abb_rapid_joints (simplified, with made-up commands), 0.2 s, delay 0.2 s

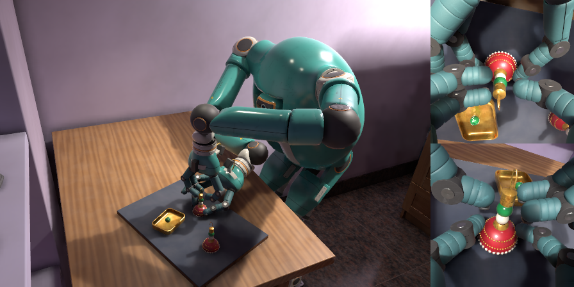R joints 83 -4 -67 79 -20 -81 154, 538 244 36, 91 24 -33, 32 -92 22, 48, tips 0 -26 146, 12 57 146, -12 20 147. L joints 108 74 -78 100 -84 83 163, 534 245 62, 0 -1 -100, -38 93 -1, 18, tips 0 18 129, 12 -17 130, -12 -17 131. Torso joints 371. Base. Camera 902 924 663, -44 -75 -49, -87 49 4
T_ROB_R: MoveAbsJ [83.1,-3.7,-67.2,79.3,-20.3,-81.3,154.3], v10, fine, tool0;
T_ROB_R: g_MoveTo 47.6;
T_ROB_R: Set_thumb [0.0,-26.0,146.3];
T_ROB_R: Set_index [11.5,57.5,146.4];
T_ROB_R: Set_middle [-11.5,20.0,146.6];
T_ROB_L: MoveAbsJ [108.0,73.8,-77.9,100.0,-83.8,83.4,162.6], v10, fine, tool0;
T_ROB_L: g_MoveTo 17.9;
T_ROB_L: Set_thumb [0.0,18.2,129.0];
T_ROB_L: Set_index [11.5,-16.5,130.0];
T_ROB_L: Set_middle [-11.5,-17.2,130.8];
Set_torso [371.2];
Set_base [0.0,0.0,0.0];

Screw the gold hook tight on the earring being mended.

T_ROB_R: MoveAbsJ [82.9,-3.8,-67.4,78.9,-20.4,-81.0,154.7], v10, fine, tool0;
T_ROB_R: g_MoveTo 31.1;
T_ROB_R: Set_thumb [0.0,-20.3,145.0];
T_ROB_R: Set_index [11.5,57.8,146.4];
T_ROB_R: Set_middle [-11.5,12.6,144.3];
T_ROB_L: MoveAbsJ [107.9,73.5,-78.4,100.0,-84.0,83.0,167.9], v10, fine, tool0;
T_ROB_L: g_MoveTo 18.0;
T_ROB_L: Set_thumb [0.0,18.8,129.1];
T_ROB_L: Set_index [11.5,-16.1,129.8];
T_ROB_L: Set_middle [-11.5,-17.7,130.8];
Set_torso [373.2];
